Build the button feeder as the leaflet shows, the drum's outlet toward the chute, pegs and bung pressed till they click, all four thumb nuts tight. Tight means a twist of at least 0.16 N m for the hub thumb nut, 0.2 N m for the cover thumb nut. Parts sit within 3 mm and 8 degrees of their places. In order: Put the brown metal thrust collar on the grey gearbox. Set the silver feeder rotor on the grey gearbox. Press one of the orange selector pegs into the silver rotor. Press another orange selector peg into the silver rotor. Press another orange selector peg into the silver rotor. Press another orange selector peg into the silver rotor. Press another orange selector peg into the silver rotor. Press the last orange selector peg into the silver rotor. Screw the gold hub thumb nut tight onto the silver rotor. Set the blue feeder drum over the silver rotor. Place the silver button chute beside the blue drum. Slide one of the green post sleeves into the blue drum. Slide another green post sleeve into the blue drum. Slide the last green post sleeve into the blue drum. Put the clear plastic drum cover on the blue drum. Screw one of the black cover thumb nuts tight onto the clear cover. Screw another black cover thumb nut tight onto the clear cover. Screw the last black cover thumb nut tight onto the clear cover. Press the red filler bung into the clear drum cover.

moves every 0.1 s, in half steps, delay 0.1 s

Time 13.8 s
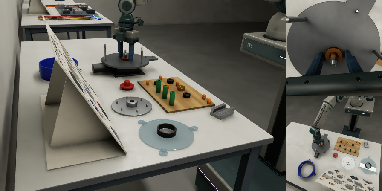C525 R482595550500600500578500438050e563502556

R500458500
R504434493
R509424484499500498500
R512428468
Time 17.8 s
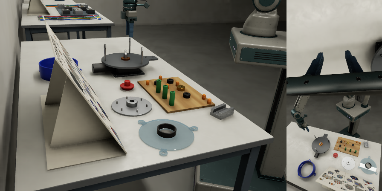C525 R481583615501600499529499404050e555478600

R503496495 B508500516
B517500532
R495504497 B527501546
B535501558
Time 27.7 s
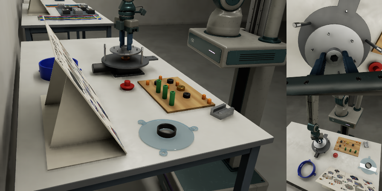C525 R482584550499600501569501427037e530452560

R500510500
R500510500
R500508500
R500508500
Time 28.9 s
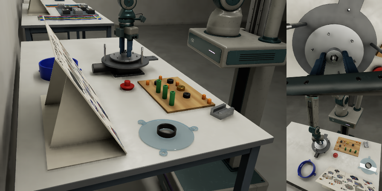C525 R482592550499600501569501427037e525457559

hold
hold
R500502500500500500515
hold
hold
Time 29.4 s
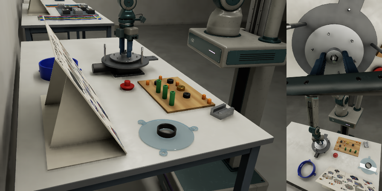C525 R482592550499600500569501427052e524457560

hold
hold
hold
R502480500
R502460498
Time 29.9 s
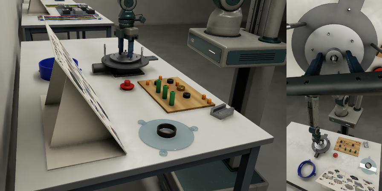C525 R482592550499600501569501427052e525456560

R506448487500502500500
R511446471
R521452449500504500500
R533462429500506500500
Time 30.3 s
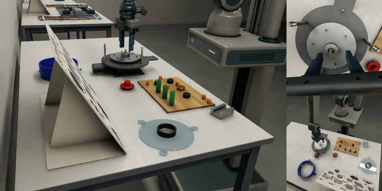C525 R484581546499600501568501426052e534449557

R541482418
R545500414500502498471
R548516419498500498500
R550528421498498500500
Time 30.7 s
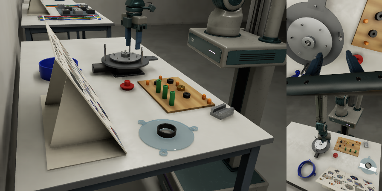C525 R493578528499600501566501425032e539447547

R549540425500496500500
R546550431500496500500
R540558442
R532562455498498500500
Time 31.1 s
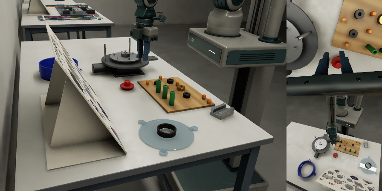C525 R504587512499600500568501426023e537452534

R519556471
R508542487
R505522497
hold
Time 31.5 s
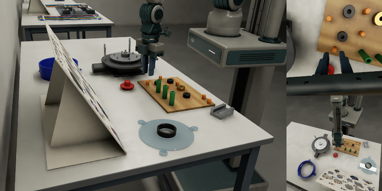C525 R507598507500600500568500427023e534458528

hold
hold
R498510500500498498500
R498522500
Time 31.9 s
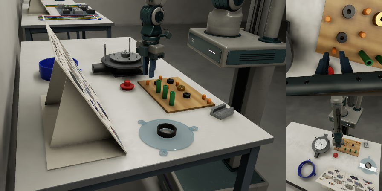C525 R508599507500600500568500427023e533459528

R498528500
R498526500
R500524500
R500522500
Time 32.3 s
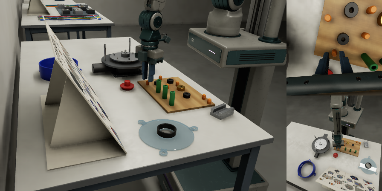C525 R507604507500600500569500427023e530464525

R500514500
hold
hold
R500500500500500500477
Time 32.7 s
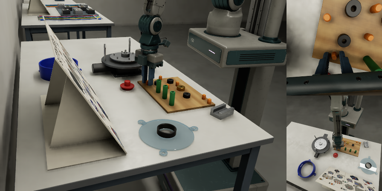C525 R507607507500600500569500427023e529465525

R500500500
hold
hold
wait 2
R497478504
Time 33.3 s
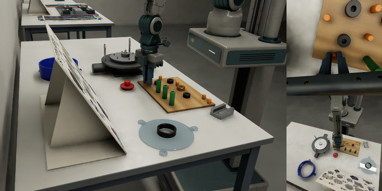C525 R507607507500600500569500427012e529465525

R495454507
R482434519
R466424533
R451424546
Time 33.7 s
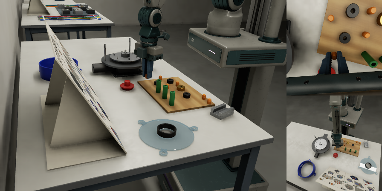C525 R505596509500600500569500427012e533456534

R446430554
R441440561
R434450566
R429466569
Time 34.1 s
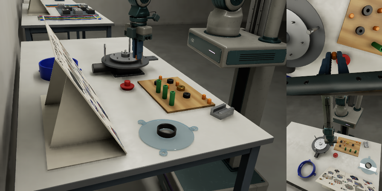C525 R492581522500600500569500427012e535450547

R429482571
R436508566
R446530556
R463540536
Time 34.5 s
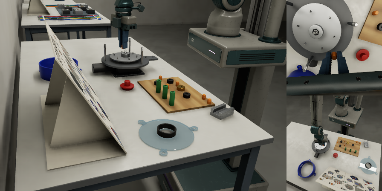C525 R478580536501600500569499427012e528454556

R481538517
R495524507
hold
hold
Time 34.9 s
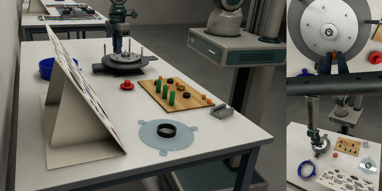C525 R474586540500600500569500427012e524458556

hold
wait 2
R500500498
hold
hold
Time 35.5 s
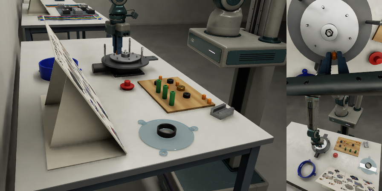C525 R474586540500600500569500427012e524458556

hold
R500502500
R498506500
R498510500
R500510500502500500500
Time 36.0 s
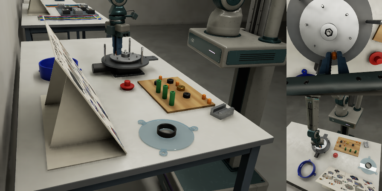C525 R473588540500600500569500427012e523459556

R502508500
R502506498
R500506500
R500506500
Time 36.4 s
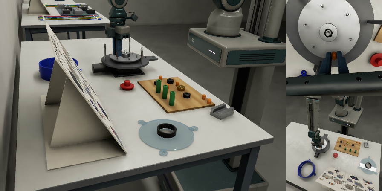C525 R474589540500600501569501427012e523459555

R500506500
R500508500
R500512500
R498514500
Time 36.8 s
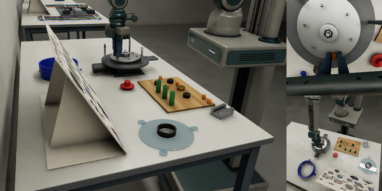C525 R474590540500600501569501427012e522460555

R498514500
R500516500
hold
hold
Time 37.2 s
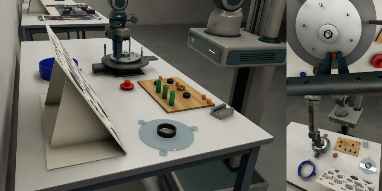C525 R474592540500600501569501427012e521461554

R498504500
R498500500
hold
hold
R500500498500500500510
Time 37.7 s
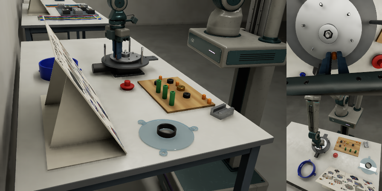C525 R474592540500600501569500427012e521461554

hold
hold
hold
R500500502
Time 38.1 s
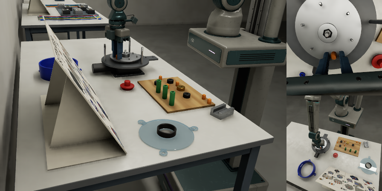C525 R474592539500600501569500427022e521461554

hold
hold
R500480500
R502460498
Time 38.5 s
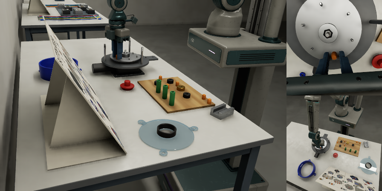C525 R474590540500600501569500427022e522460555

R514448490
R530446481
R551452466498498502500
R571464455498496500500
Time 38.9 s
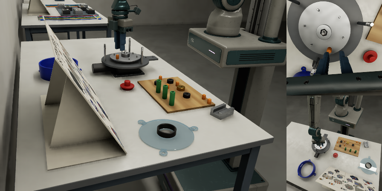C525 R480579535500600500569500428022e531451554

R582482451500494500500
R583500452
R586516458
R587528466
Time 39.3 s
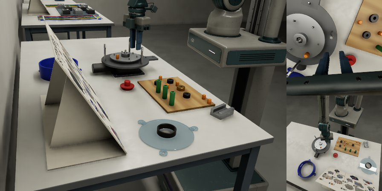C525 R498578525499600500571501429022e540446548

R585540476
R582550484498504500500
R573560490
R560564496500504500500
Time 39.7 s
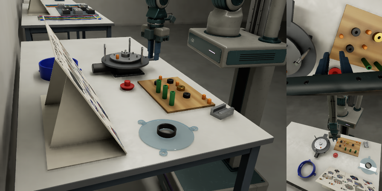C525 R516589522499600500570500428022e541448539

R537556498
R518542501500502500500
R506522501
hold
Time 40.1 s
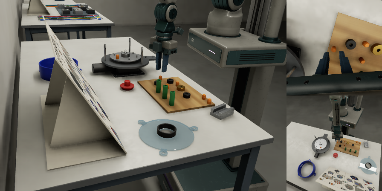C525 R521599521499600500568500427022e537454532

R500500500
hold
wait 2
R500510502500500498500
R498522502
